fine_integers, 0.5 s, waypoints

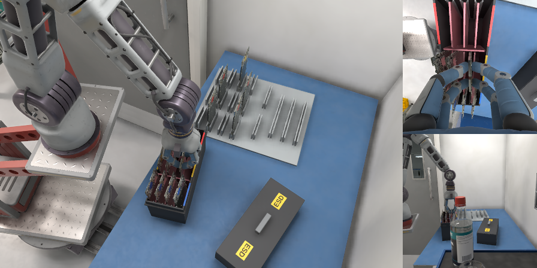R 650 -67 156, -3 1 -100, 100 -2 -3, 0, tips 18 -7 146, 18 9 146, -18 9 146, -18 -7 146. Base. Camera 763 -469 916, -8 54 -84, 99 14 0
65009,-6748,15582,-22281,-21759,229,16,1846,-725,14646,1843,892,14605,-1842,879,14645,-1842,-738,14635,0,0,0

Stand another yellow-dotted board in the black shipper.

65072,-6719,14827,-22254,-21730,324,0,1846,589,14010,1842,-1061,13666,-1842,-1193,13629,-1842,1174,13627,5,-4,0
